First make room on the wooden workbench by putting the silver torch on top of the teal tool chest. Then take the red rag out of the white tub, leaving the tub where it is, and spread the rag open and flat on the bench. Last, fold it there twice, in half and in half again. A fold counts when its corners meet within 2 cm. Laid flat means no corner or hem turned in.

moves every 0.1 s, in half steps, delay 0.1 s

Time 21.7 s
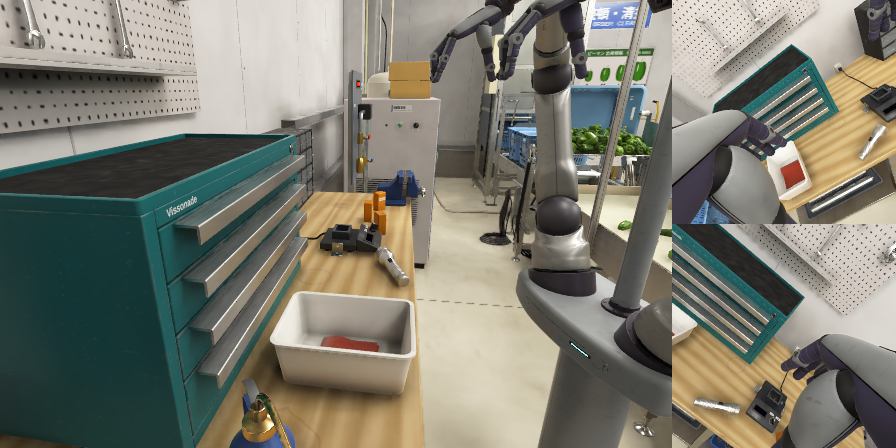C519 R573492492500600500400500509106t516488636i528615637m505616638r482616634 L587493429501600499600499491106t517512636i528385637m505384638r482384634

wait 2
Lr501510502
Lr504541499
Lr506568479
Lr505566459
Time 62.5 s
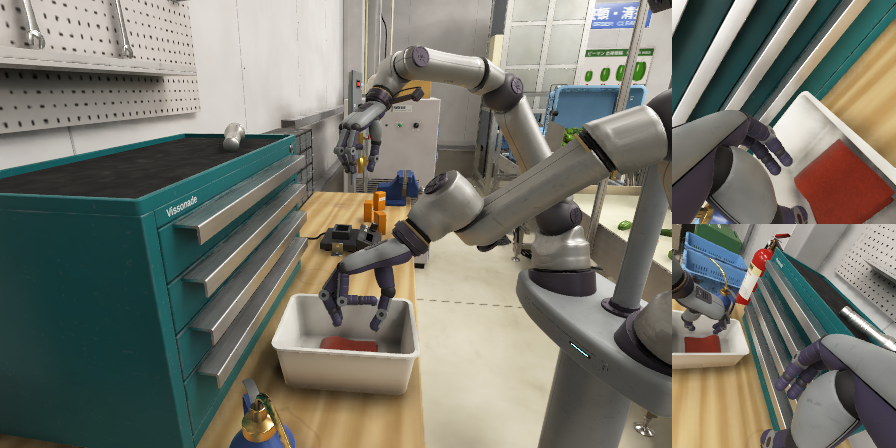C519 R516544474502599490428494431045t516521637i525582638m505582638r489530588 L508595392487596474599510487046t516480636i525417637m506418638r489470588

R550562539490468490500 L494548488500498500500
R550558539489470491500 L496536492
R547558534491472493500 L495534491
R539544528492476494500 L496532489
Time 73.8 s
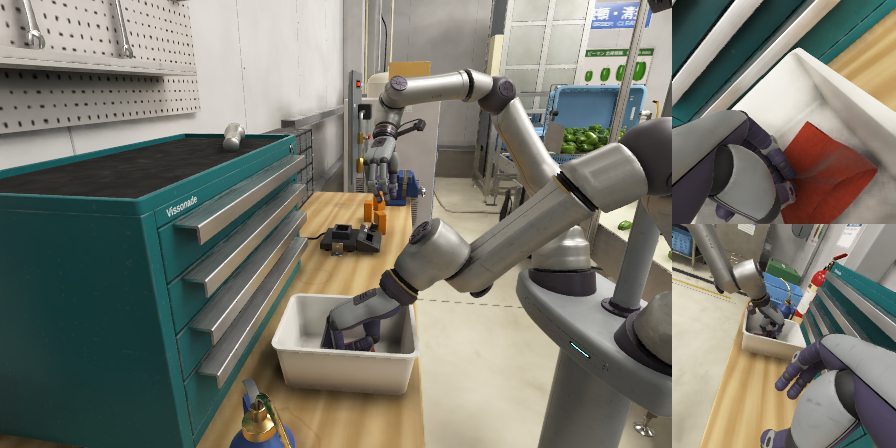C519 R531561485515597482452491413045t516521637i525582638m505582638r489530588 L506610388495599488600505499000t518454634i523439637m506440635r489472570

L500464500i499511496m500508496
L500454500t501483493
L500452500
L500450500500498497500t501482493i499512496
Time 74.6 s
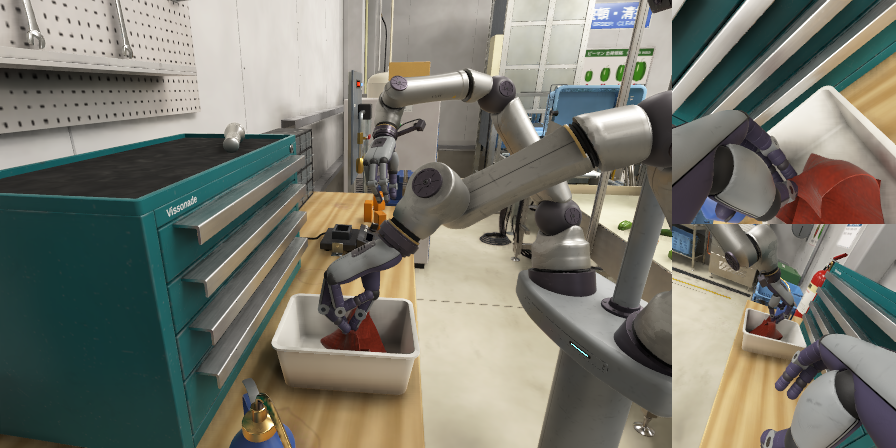C519 R531561485515597482452491413045t516521637i525582638m506582638r489530588 L506583388499599488600501499000t518453635i523438638m506441635r489472570

L500392503501500493500i499514495
L504392508501502493500
L512396517501506493500m500509497
L523404528502514497500m500509496
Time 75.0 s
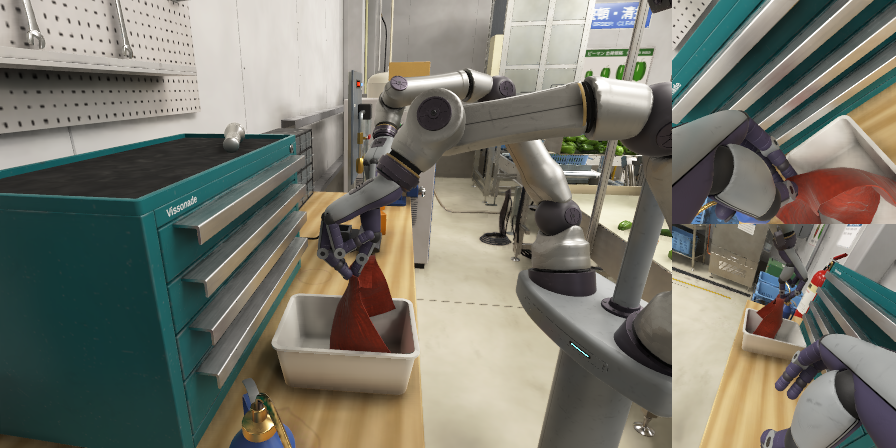C519 R531561485515597482452491413045t516521637i525582638m505582638r489530588 L507560390504599489600496498000t518454635i523438638m505441636r489472570

L538416545504522501500t502480491
L552438561508528503500
L559456571509532505500
L562464574511534506500
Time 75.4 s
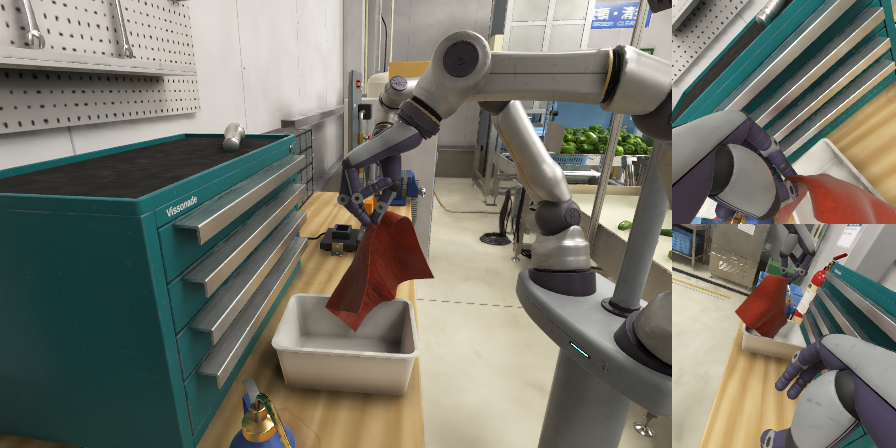C519 R531561485515597482452491413045t516521637i525582638m505582638r489530588 L516547401500600492598498480000t518454635i523439638m505442636r489472570

L562468574511536506500
L563470572511536506500
L560470572511534506500
L559472571511534506500
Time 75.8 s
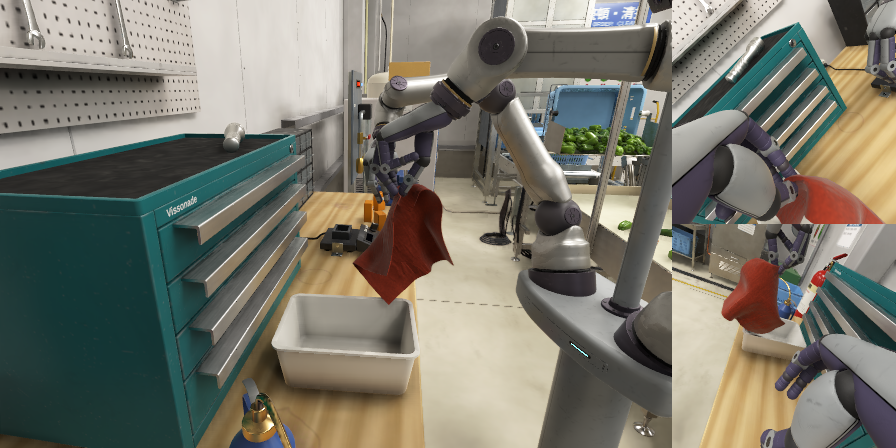C519 R531561485515597482452491413045t516521637i525582638m506582638r489530588 L529539417494600501589506455000t518454635i523439638m506442636r489472570

L550476562511530506500
L539482548508522506500
L523490528505514504500
L510496510
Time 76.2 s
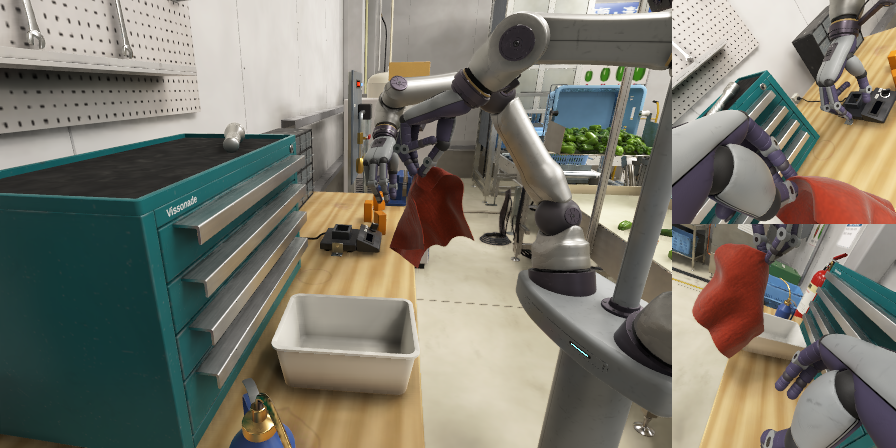C519 R531561485515597482452491413045t516521637i525582638m505582638r489530588 L539534430490599508578513439000t518454635i523439638m505442636r489472570

hold
L500500500501500498500
hold
hold
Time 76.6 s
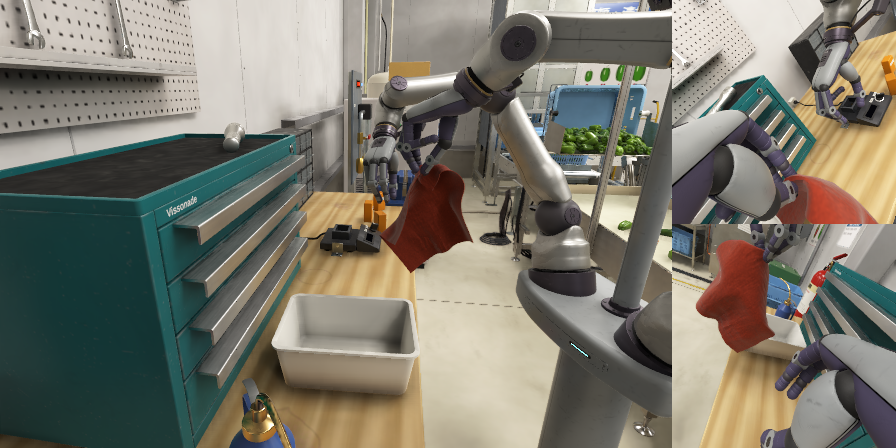C519 R531561485515597482452491413045t516521637i525582638m505582638r489530588 L540534430490599509577513438000t518454635i523439638m506442636r489472570

hold
hold
hold
hold
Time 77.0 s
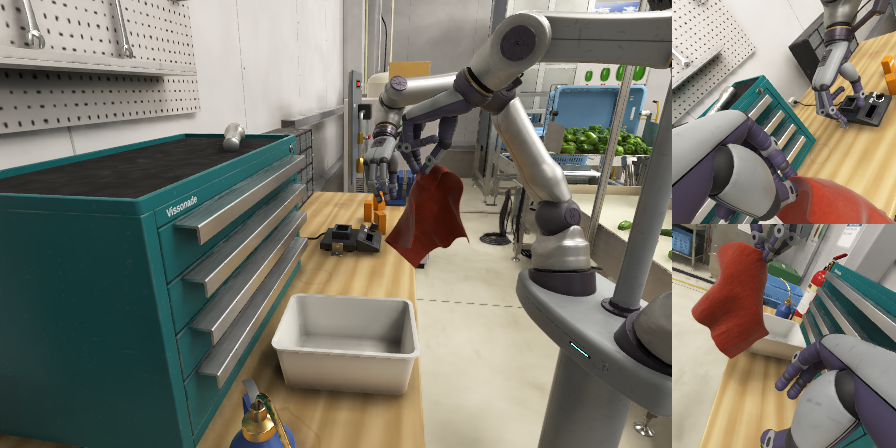C519 R531561485515597482452491413045t516521637i525582638m505582638r489530588 L540534430491599509577513438000t518454635i523439638m506442636r489472570

hold
hold
hold
hold
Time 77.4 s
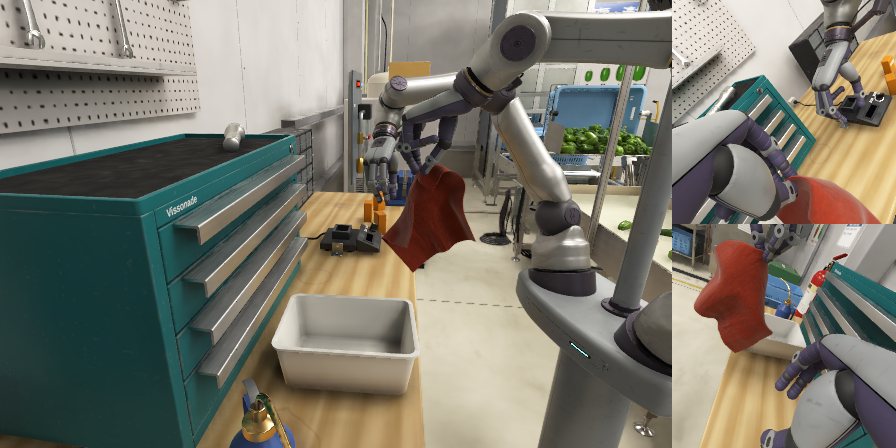C519 R531561485515597482452491413045t516521637i525582638m506582638r489530588 L540534430491599509577513438000t518454635i523439638m505442636r489472570

hold
hold
hold
hold
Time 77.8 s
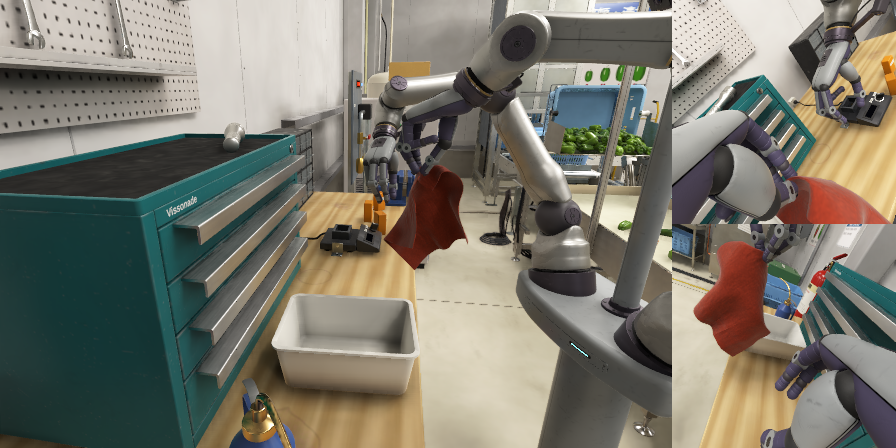C519 R531561485515597482452491413045t516521637i525582638m505582638r489530588 L540534430491599509577513438000t518454635i523439638m506442636r489472570

hold
hold
hold
hold
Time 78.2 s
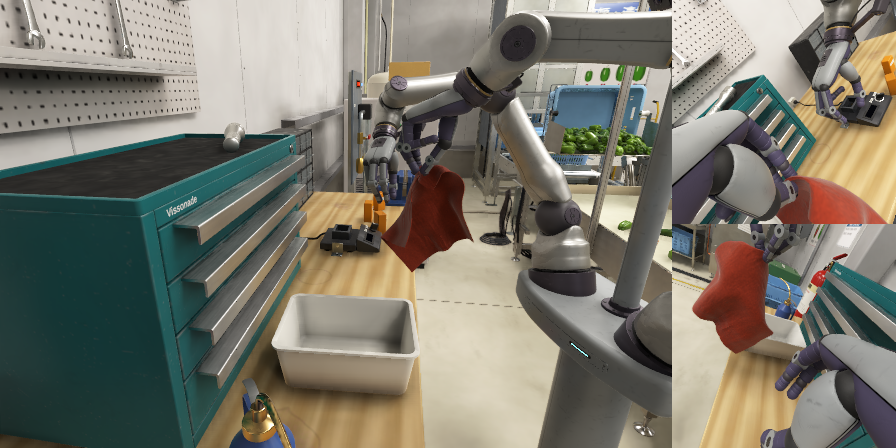C519 R531561485515597482452491413045t516521637i525582638m506582638r489530588 L540534430491599509577513438000t518454635i523439638m505442636r489472570

hold
hold
hold
hold
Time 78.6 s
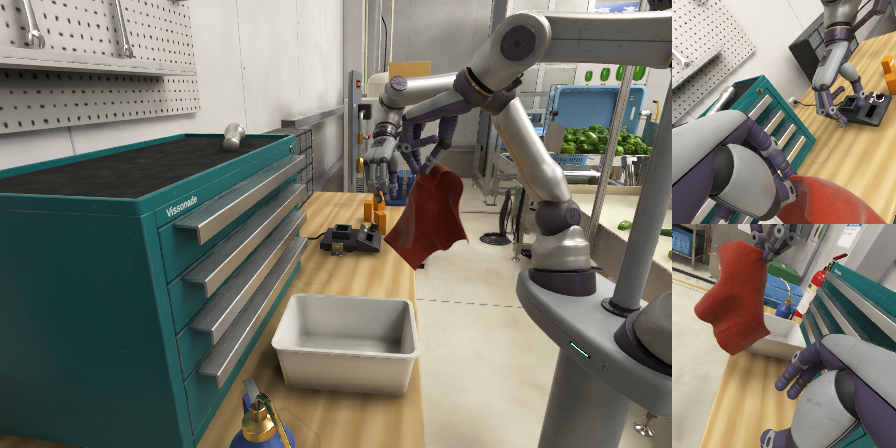C519 R531561485515597482452491413045t516521637i525582638m506582638r489530588 L540534430491599509577513438000t518454635i523439638m505442636r489472570

hold
hold
hold
hold
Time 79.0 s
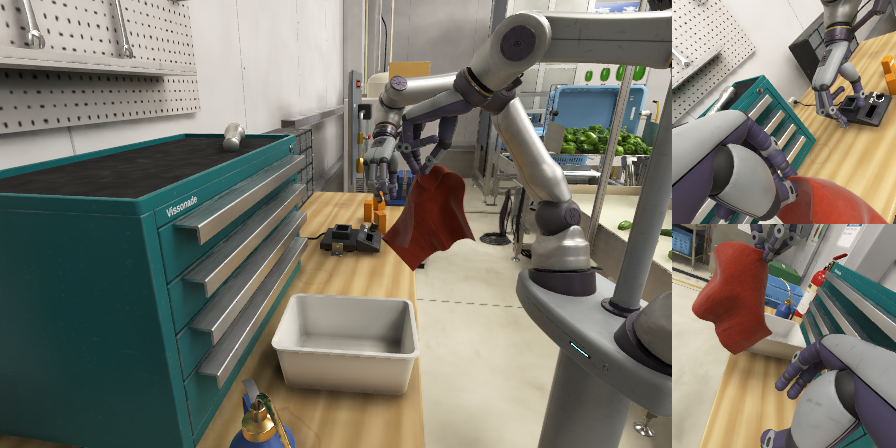C519 R531561485515597482452491413045t516521637i525582638m506582638r489530588 L540534430491599509577513438000t518454635i523439638m505442636r489472570

hold
hold
hold
hold
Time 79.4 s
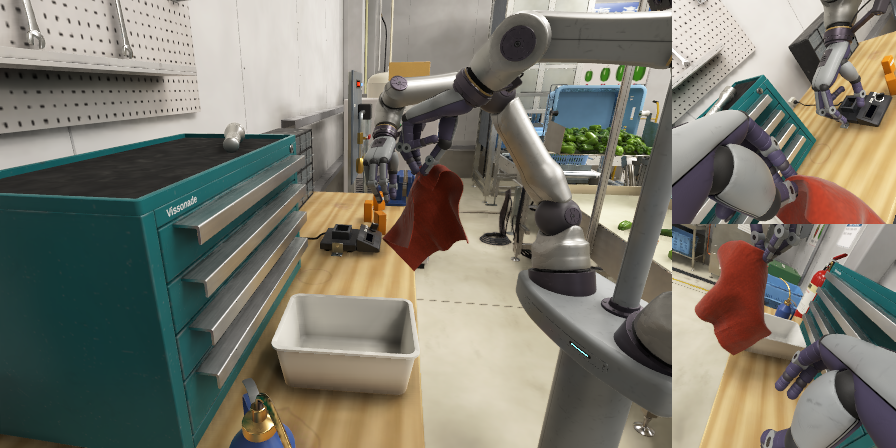C519 R531561485515597482452491413045t516521637i525582638m506582638r489530588 L540534430491599509577513438000t518454635i523439638m506442636r489472570

hold
hold
hold
hold
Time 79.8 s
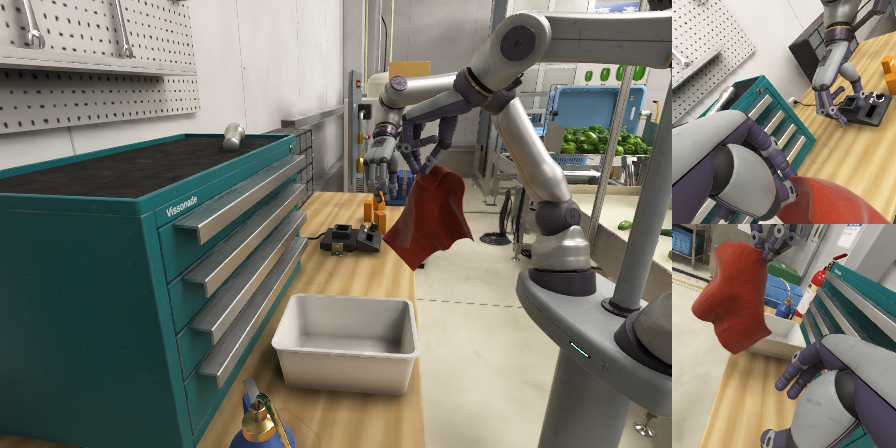C519 R531561485515597482452491413045t516521637i525582638m505582638r489530588 L540534430491599509577513438000t518454635i523439638m505442636r489472570

hold
hold
hold
hold
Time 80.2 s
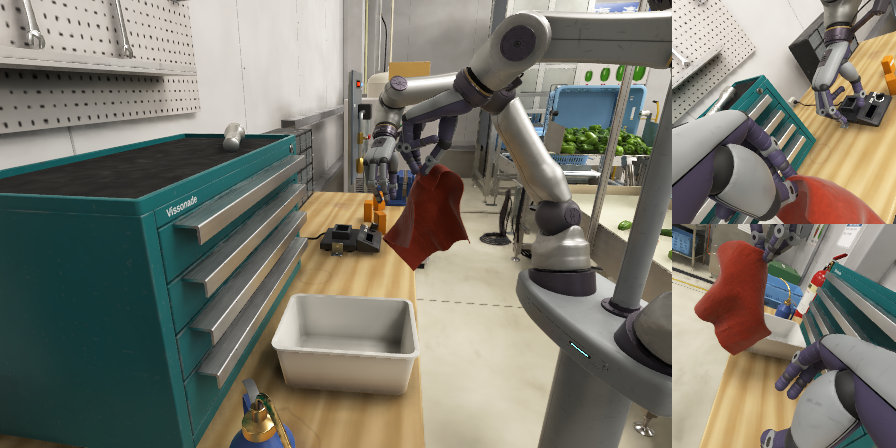C519 R531561485515597482452491413045t516521637i525582638m505582638r489530588 L540534430491599509577513438000t518454635i523439638m506442636r489472570

L504504501500510500500
L512510501500520500500
L516514499500528500500
L520514500498534499500
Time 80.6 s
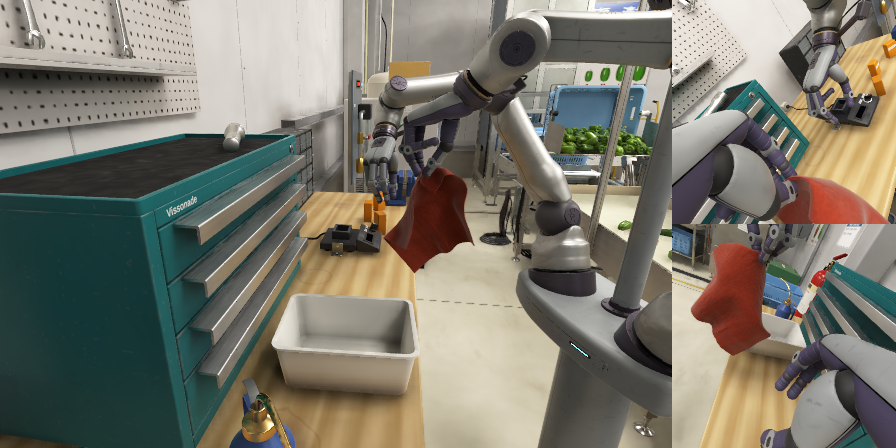C519 R531561485515597482452491413045t516521637i525582638m505582638r489530588 L541535431491599510571513431000t518454635i523439638m505442636r489472570

L520516500498536499500
L520516500500536500500
L520516500500536500500
L520516500500536500500
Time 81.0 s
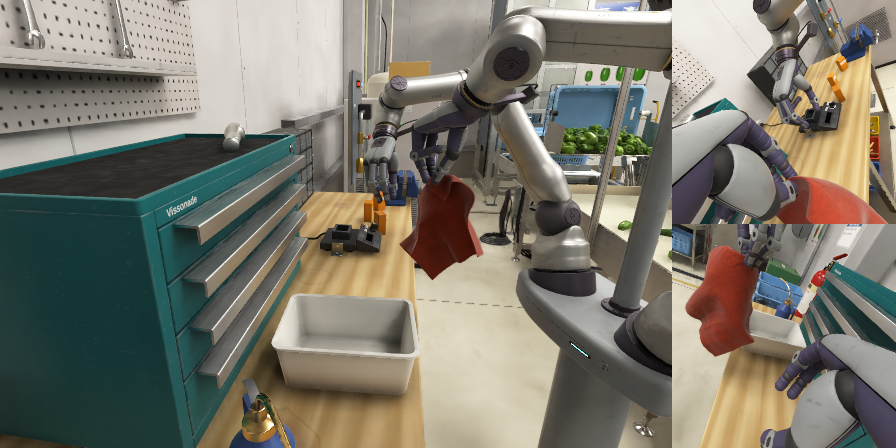C519 R531561485515597482452491413045t516521637i525582638m506582638r489530588 L547539431494599512546513412000t518454635i523439638m505442636r489472570

L522516502501536498500
R500500497500498500500 L520516500501536498500
R497506478500490500500 L519516502500536500500
R493514451503482500500 L520518500498538499500
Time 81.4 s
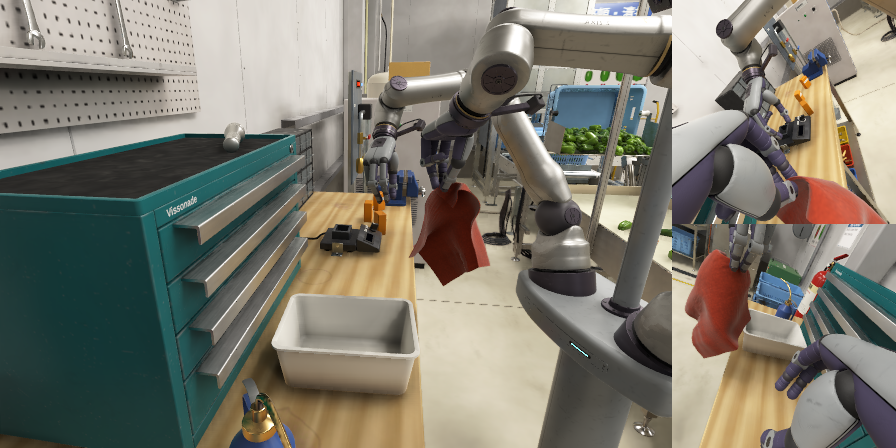C519 R531561484515597483453491412045t516521637i525582638m506582638r489530588 L551542431497599513524514404000t518454635i523439638m505442636r489472570

R489518430504474498500 L520518500498536499500
R488522415503468500500 L519518502498536499500
R489524407503466500500 L522516502501536498500
R490524411504466498500 L522516502501536498500
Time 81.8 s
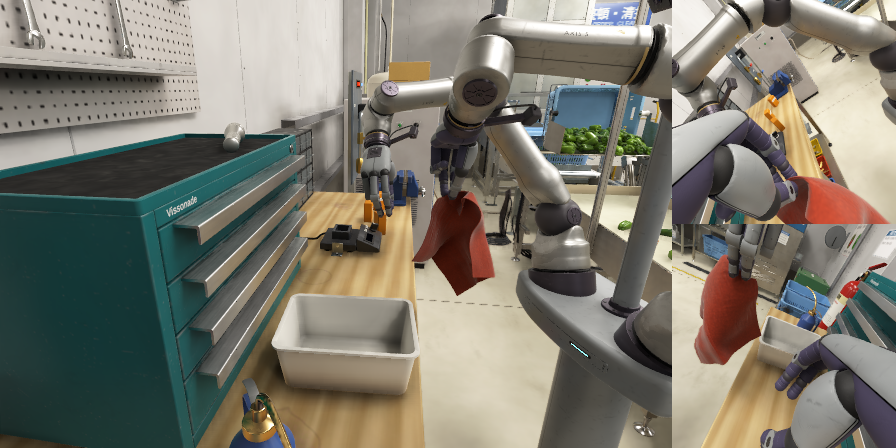C519 R529566466519598489475494403045t516521637i525582638m506582638r489530588 L556546432502599513493513401000t518454635i523439638m506442636r489472570

R495524415504468498500 L520516500498536499500
R501524424503472500500 L520518503498536499500i499514495
R506522434501474498500 L522516502500536500500
R510524439502474497500 L517514501500534500500
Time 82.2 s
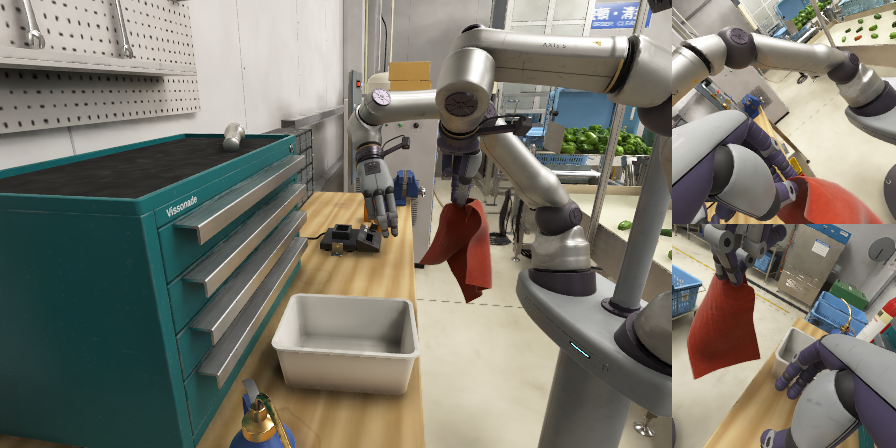C519 R529572449521598497498497400045t516521637i525582638m505582638r489530588 L561550432505599512466513407000t518454635i523439638m505442636r489472570

R516524444502476497500 L514512501498526499500t502479491i499514494m500509496
R519524446502476497500 L510510503498518499500
R517520455502480497500 L506504502501510498500
R515518464502484497500
